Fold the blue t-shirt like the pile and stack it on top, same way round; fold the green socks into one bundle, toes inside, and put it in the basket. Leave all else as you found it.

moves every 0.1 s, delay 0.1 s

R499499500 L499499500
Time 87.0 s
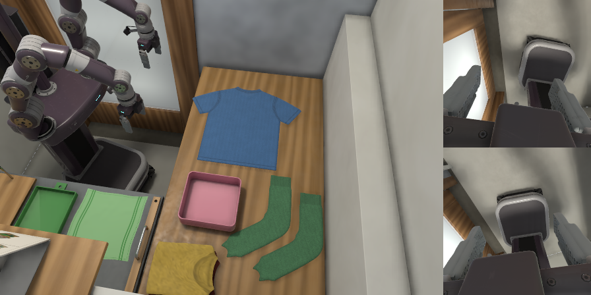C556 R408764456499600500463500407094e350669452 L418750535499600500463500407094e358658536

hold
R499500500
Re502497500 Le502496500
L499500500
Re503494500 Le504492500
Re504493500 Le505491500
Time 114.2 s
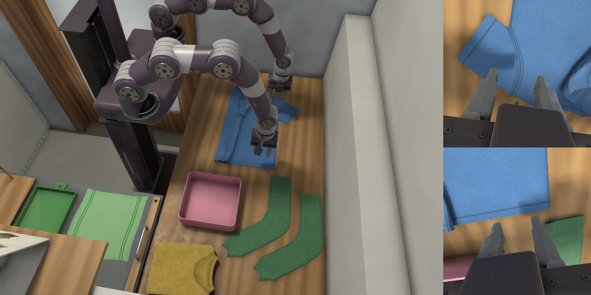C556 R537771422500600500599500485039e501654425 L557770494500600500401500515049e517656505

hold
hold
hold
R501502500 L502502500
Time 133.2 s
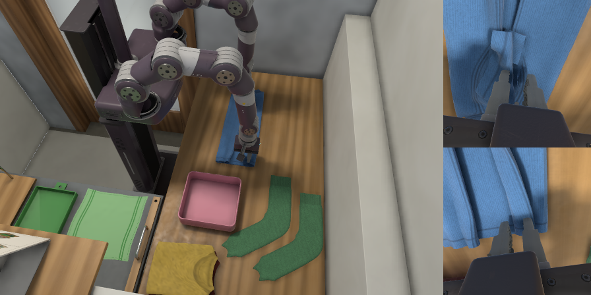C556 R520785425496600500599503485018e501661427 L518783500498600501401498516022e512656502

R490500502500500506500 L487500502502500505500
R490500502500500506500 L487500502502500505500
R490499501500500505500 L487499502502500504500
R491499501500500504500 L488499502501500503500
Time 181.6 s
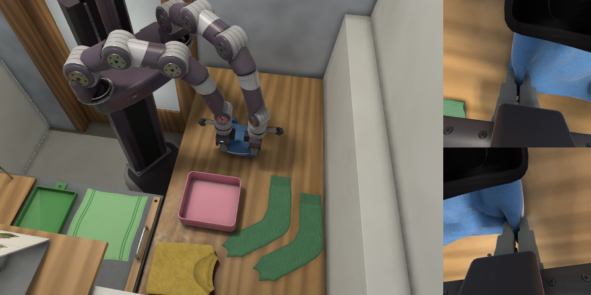C556 R499783438500600500485500401009e462665441 L530783433500600499515501599008e505665459

R499476504 L500476503500500500500
R499474504 L500474504499500500500
R499473504 L499472504
R498473504 L499472504
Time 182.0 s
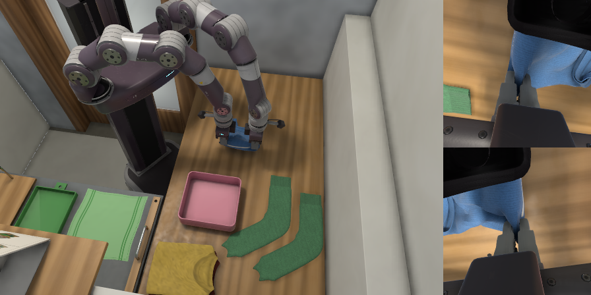C556 R499773439500600500485500401009e460657442 L530773435500600498515502599008e504656462

R499472503 L499472503500500500500
R499473503 L499473503499500500500
R499475502 L499474502
R499476502 L500475501499500501500
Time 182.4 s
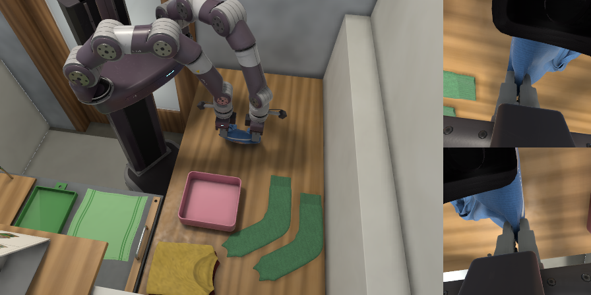C556 R499761441500600500485500401009e457648443 L530761436500600497515503599008e502646465

R498477501 L499477501
R498478500 L499477500499500500500
R498478499 L499477500499500500500
R498479499 L499478500499500500500
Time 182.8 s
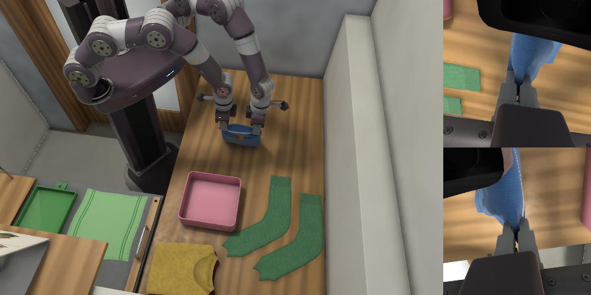C556 R499751441500600500485500401009e453640443 L531751436500600496515504599008e500638468

R499479500 L499479499499500500500
R498479500 L498479499499500500500
R498479499 L498480499498500500500
R498481499 L499480499
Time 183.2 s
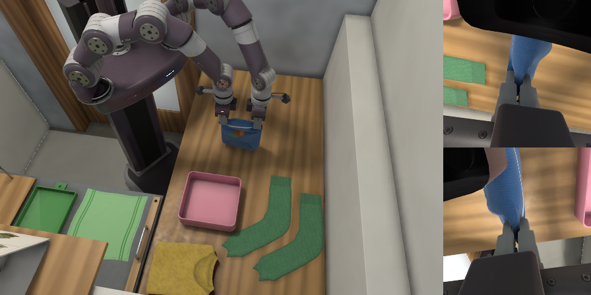C556 R499742441500600500485500401009e450635443 L530743436499600494515506599008e498632471

R498482499 L499481498499500501500
R498483498 L498483498
R498484498 L498484499499500500500
R498486499 L498486499
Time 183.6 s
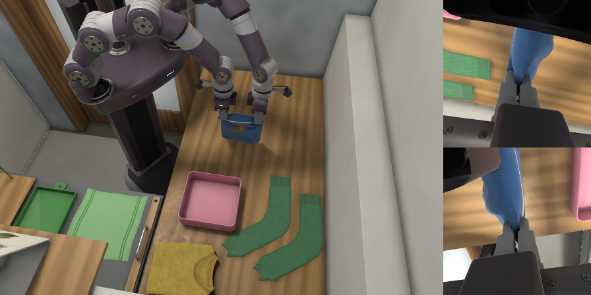C556 R499735440500600500485500401009e447630443 L530735436499600492515508599008e495628474

R498488498 L499487498
R498490498 L499488497
R498490497 L498490497
R498491497 L498492497
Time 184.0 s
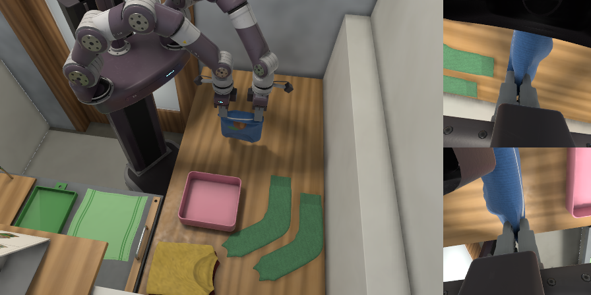C556 R499730440500600500485500401009e445627443 L530730435499600491515509599008e494625475

hold
L499498500
hold
R499499500
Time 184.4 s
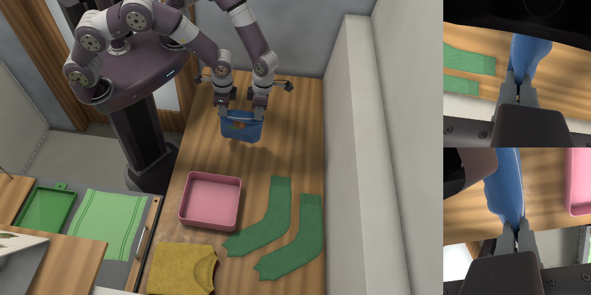C556 R499728439500600500485500401009e444626443 L530728434499600491515509599008e493624475

hold
hold
hold
R498498500 L498498500
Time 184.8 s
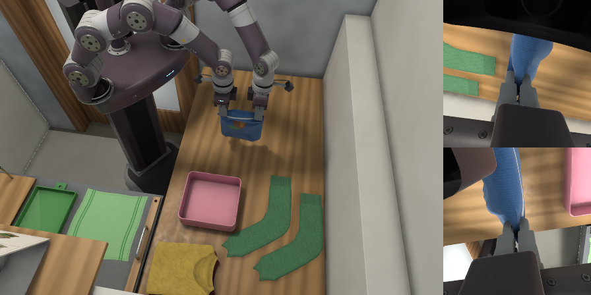C556 R499728439500600500485500401009e444626443 L530728434499600491515509599008e493624475

R498493500e501493500 L499493500e501493499
R498485500e501486500 L499485500e502485499
R499478500e502478500 L499478500e502477498
R498475501e501475500 L498474500e501475499
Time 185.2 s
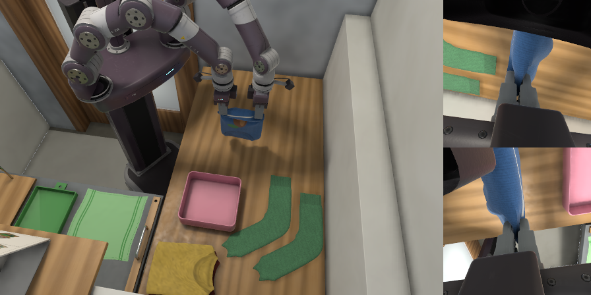C556 R499724439500600500485500401009e444623442 L530725434499600491515509599008e493621475

R498473500e500475500 L499472500e500476500
R498475500e500477500 L499475500e500478500
R498481500e502481499 L499481500e502481499
R498490500 L499490500e502490498
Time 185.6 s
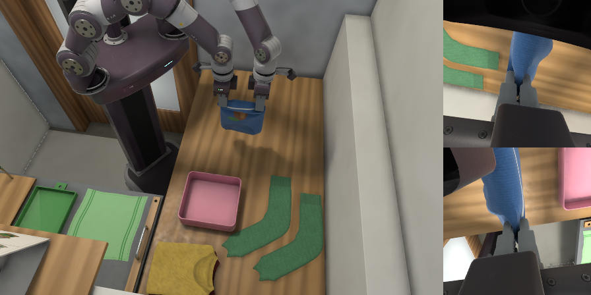C556 R499714439500600500485500401009e444612442 L530714434499600491515509599008e493610475

hold
hold
hold
hold
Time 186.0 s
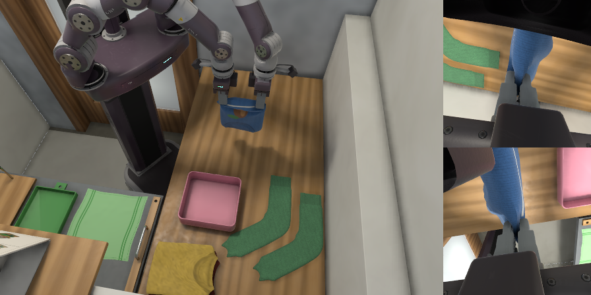C556 R499711438500600500485500401009e444610442 L530712434499600491515509599008e494608475

hold
hold
hold
hold
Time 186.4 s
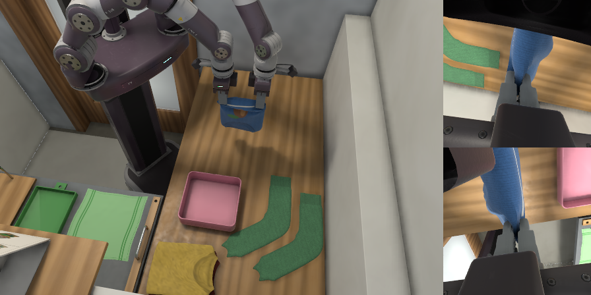C556 R499711439500600500485500401009e444610442 L530711434499600491515509599008e493607475

hold
hold
hold
hold
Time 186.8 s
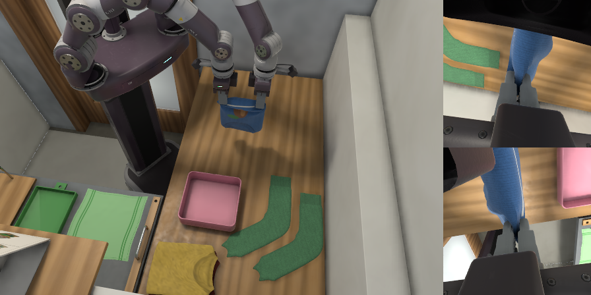C556 R499711439500600500485500401009e444610442 L530711434499600491515509599008e493607475

B503498492
B510494476
B518488458
B523484445
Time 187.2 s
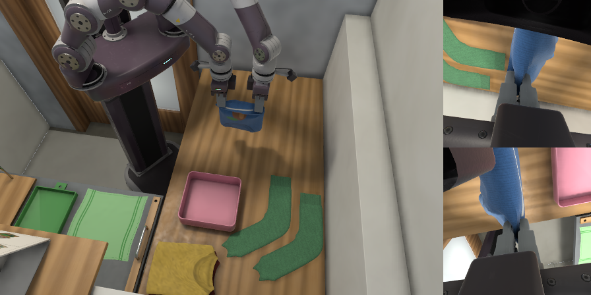C556 R497711435500600499482499402009e443610439 L529711430498600491518509598008e494608470

B525483440
B524483442
B521486452
B514491468
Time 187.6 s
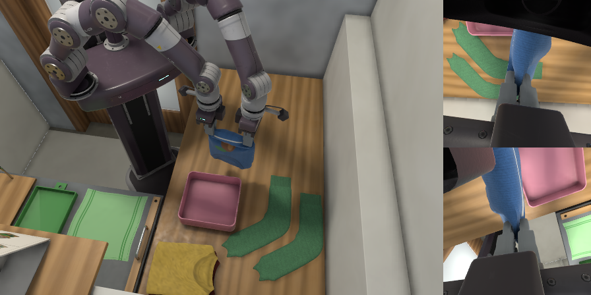C556 R488712403500600501464501407009e436610422 L518712392497600493536508593008e491608444

B506496486
hold
R501499504
hold
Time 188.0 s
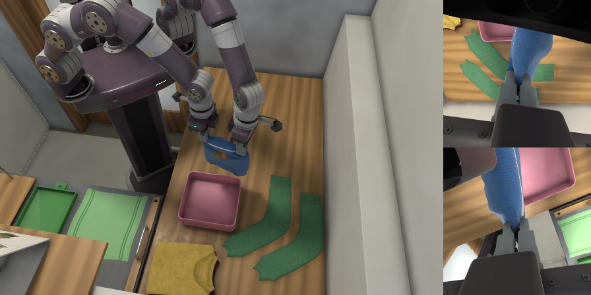C556 R484711399500600500461500408009e433609417 L514711387497600492539509592008e489607436

hold
hold
hold
hold
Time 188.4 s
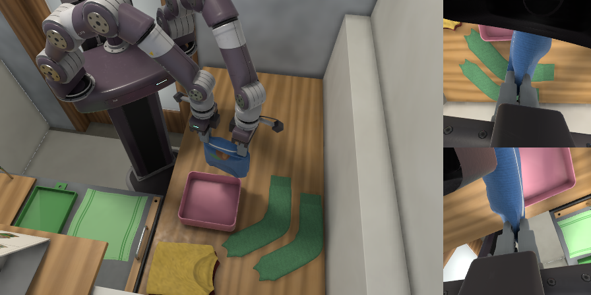C556 R485712399500600500461500408009e433610416 L514712386496600492539509592008e489608436

hold
hold
hold
hold
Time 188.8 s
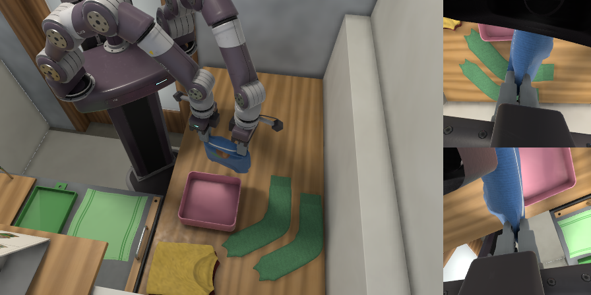C556 R485711399500600500461500408009e433610417 L514711387496600492539509592008e489607436

hold
hold
hold
hold
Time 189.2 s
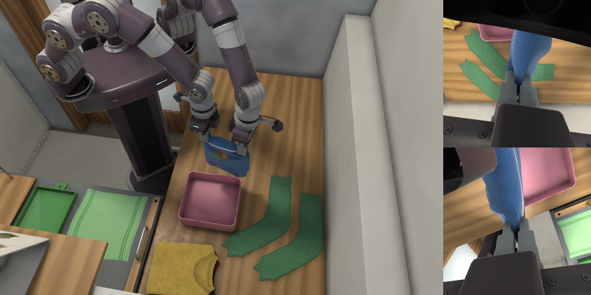C556 R485711399500600500461500408009e433610417 L514711386496600492539509592008e489607436

hold
hold
hold
hold
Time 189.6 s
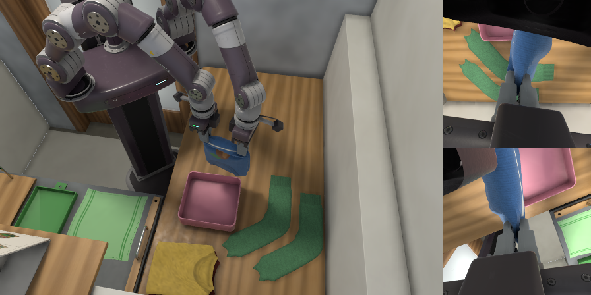C556 R485711399500600500461500408009e433610417 L514711387496600492539509592008e489607436

hold
hold
hold
hold
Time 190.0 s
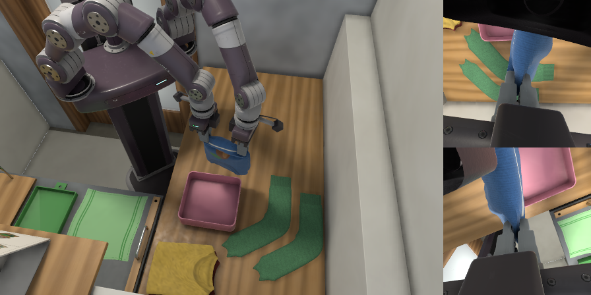C556 R485711399500600500461500408009e433610417 L514711387496600492539509592008e489607436

R498499497500498500500 L499499499500499500500
R497499494499497501500 L499499497500497501500
R497499491499496502500 L499499495499496501500
R497499490499495502500 L499499495499495502500
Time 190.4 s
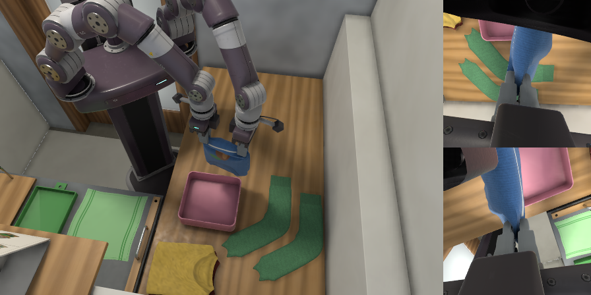C556 R485711398499600500463499407009e433610416 L514711386496600492537509592008e489608435

R497499488499494502500 L499499495499494502500
R496499486499493502500 L499499494498493502500
R496500484498492502500 L499500493497492502500
R496500482497491502500 L499500492497491503500
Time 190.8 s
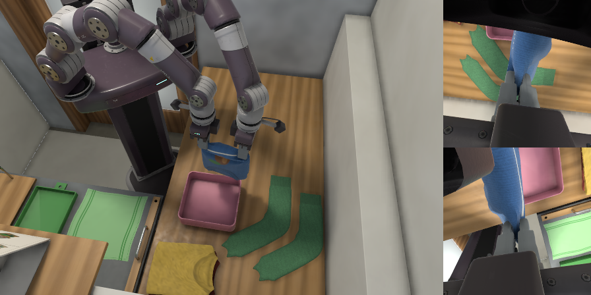C556 R484711392496600498473497404009e434611414 L514712383493599489527512596008e490609434

R495500479497490503500 L499500491497490503500
R495501478497488503500 L499500491497489503500
R496502476497487503500 L498501490496488503500
R496501475496487502500 L497501490496487503500
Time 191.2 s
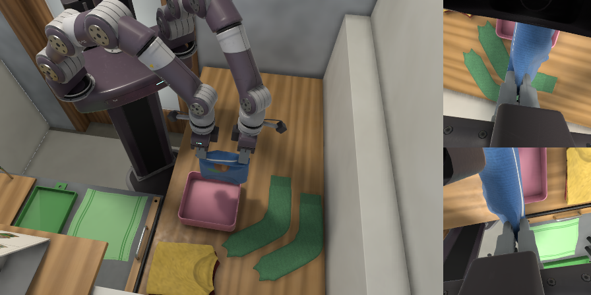C556 R483712382493600494489493401009e435614410 L515712379491598484511517598008e491610434

R497501474496487502500 L497501489495486503500
R497501473496486503500 L497501489495486503500
R497502472496485503500 L496501489495486503500
R498502471495485502500 L496501488494486503500
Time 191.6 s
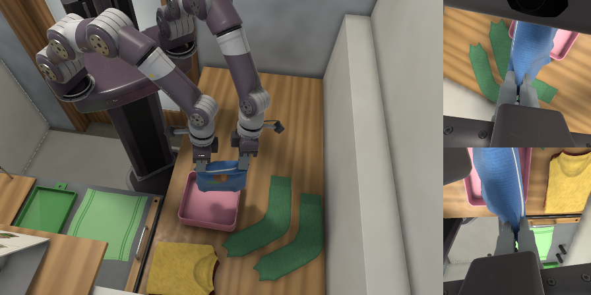C556 R482713371491599488510489401009e436617406 L514713374491597476490523597008e491612433

R498502471495485502500 L496501487494486502500
R499501471495485502500 L495502488494486502500
R499502471495486501500 L494502488494486502500
R500502471494486501500 L495501487494486502500
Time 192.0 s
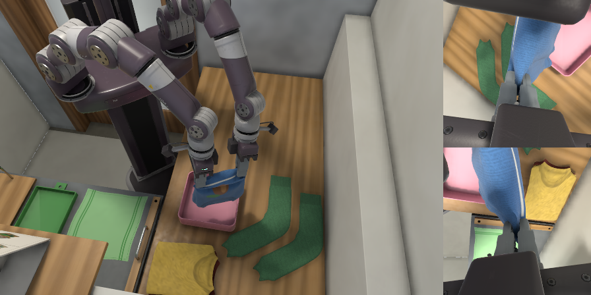C556 R482714358492598480531484406008e436620401 L512715368493594466470530590007e490612432

R500502473495486501500 L494501487495487502500
R501502474495486501500 L494502488495488502500
R501502474495487501500 L494502488495488501500
R501502475495488501500 L493502488495488501500
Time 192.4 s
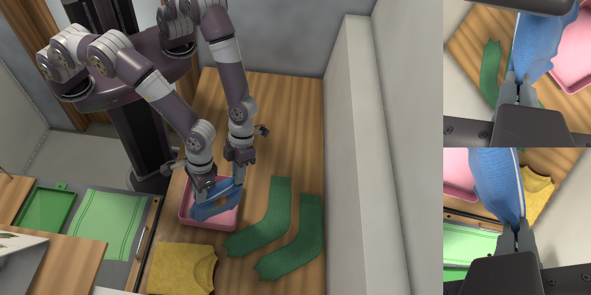C556 R483716346495596473550479416008e436624397 L510716363498591459453535581007e489613430

R502502476495488501500 L493502488495489501500
R502502476495488501500 L494501488495489501500
R502501476495488501500 L493501487495489502500
R503502475495488500500 L493502485495489502500
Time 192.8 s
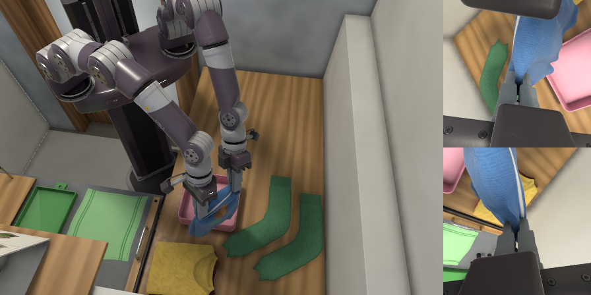C556 R484717336499594467564475427008e436628393 L508717357504588453439540569007e486615428

R504502474495488500500 L493503484495489501500
R504503474495488501500 L493502484494489501500
R504503474494487501500 L492502484494489501500
R504502474494487500500 L492502484494490501500
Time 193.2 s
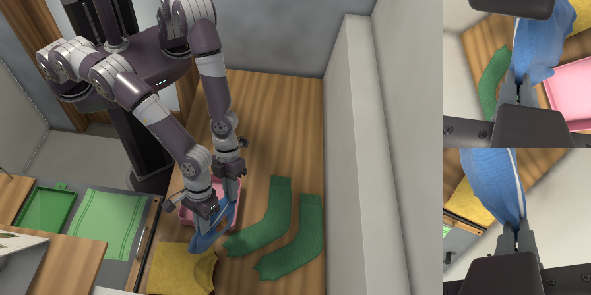C556 R486719325504592462576472441008e436633388 L505719350511584447428543555007e483618425

R504502475494488500500 L492502483494490501500
R504502476495489500500 L492501483494490501500
R505502476495489499500 L492502484495490500500
R506502477494489499500 L492502483494490500500
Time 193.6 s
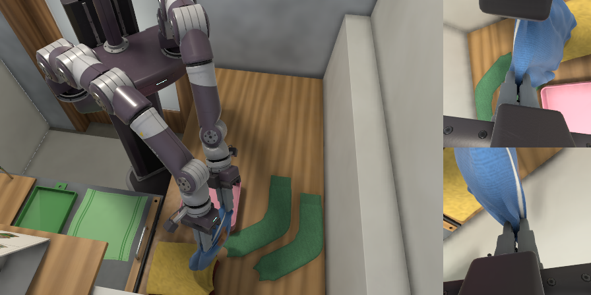C556 R488720314511590457585469457008e435640383 L502721342518580443421546540007e479623422

R505503479494490499500 L493503484494491500500
R504503481495490499500 L493502485495492500500
R504502483495491499500 L493502487495492500500
R504502484495492499500 L494502488495493499500
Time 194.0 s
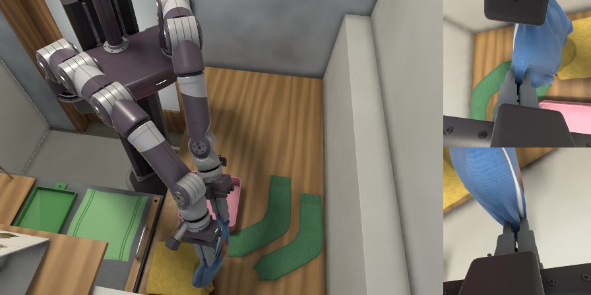C556 R490722305518587453590466472008e434647379 L500722335525576441416548526007e475628418

R504502487496493499500 L494502489496494499500
R503502489496494499500 L495501491497494499500
R502502491496495499500 L496501493497495499500
R502502493497495498500 L496501495497496499500
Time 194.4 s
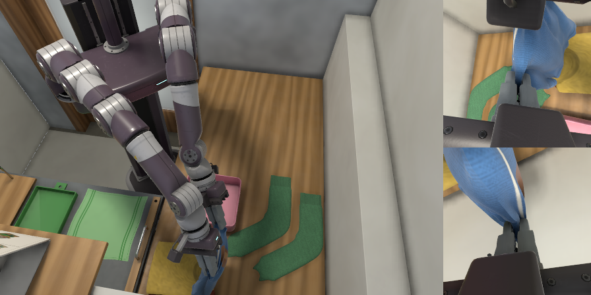C556 R492723299523584452592464482008e433654377 L498724331531573440415550516007e471632415

R501502496498496499500 L497501497497497499500
R501501498498498499500 L498502499498498498500
R501501499498498499500 L498501499
R501501500498498499500 L498500500499499499500
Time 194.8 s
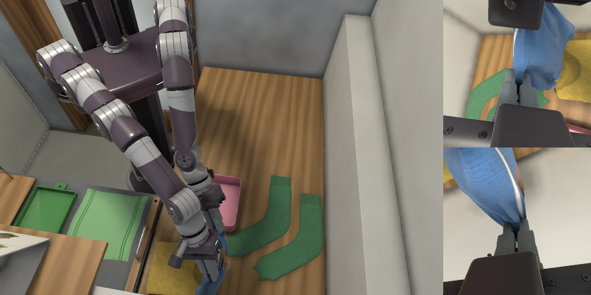C556 R493725296528582451592462488008e432658375 L497725328536570439415552510007e469635414

L499500501
hold
hold
hold
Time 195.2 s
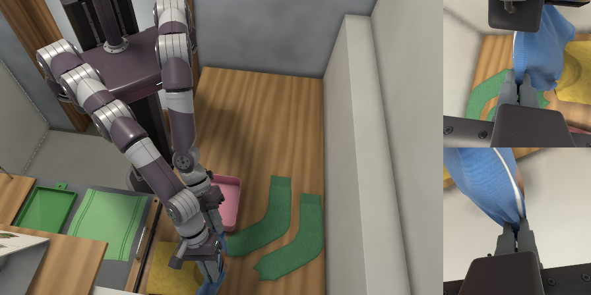C556 R493725296529582450592461490008e432658375 L497725328537570439416553509007e469636413

hold
hold
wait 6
R507501501499500496500 L507501501499500498500
R515504500499500493500 L514504501499499497500
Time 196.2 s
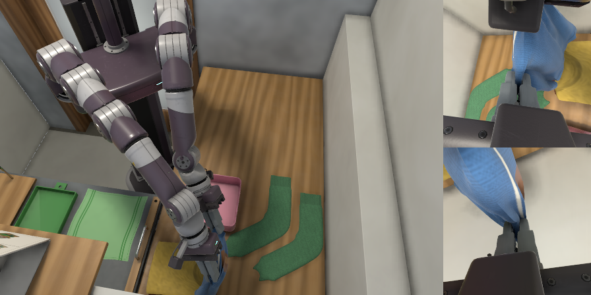C556 R493725296529582450592461490008e432658375 L497725328537570439416553509007e469636413

R516506499498499493500 L516505501499499497500
R513506500498499493500e499534503 L514504500
R509505502499499493500e498519502 L510505501500500498500
R506504503499499494500e498505501 L507504502500500497500
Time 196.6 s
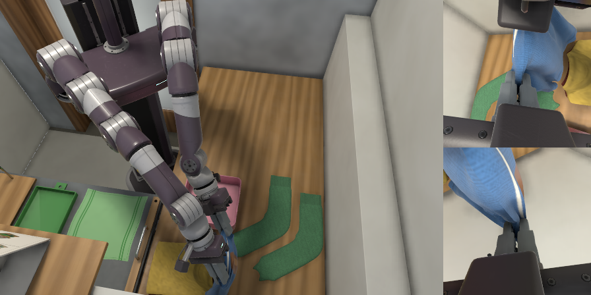C556 R500728295538578450587452491008e432670376 L503728327540568439417556508007e471640413

R504504503499500495500e498502501 L504503501
R502504503499500496500 L503505502499499498500
R501504502 L502505502
R499504502 L500504501500500499500
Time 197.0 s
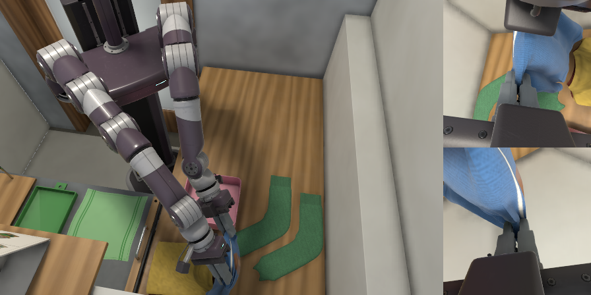C556 R502730295543575449584446492008e432671376 L505731327543566439419558507007e472643412

R497505502e498503500 L497504502
R494504502 L493504503
R489503502 L488503504
R483502503500500501500 L484503504
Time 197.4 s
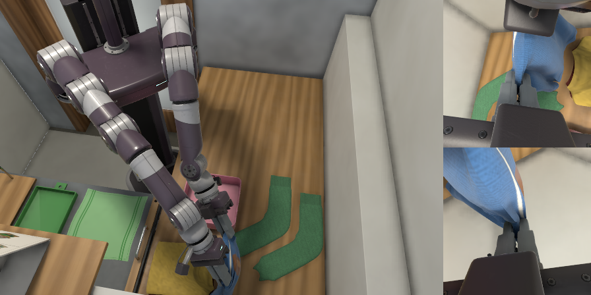C556 R501733295543574449584446493008e432671375 L504733327543566439419559507007e471645412

R480503504500500502500 L481504504
R479504504500500502500 L480505504
R478506504500500503500 L478506504
R477507504500501503500 L477507504
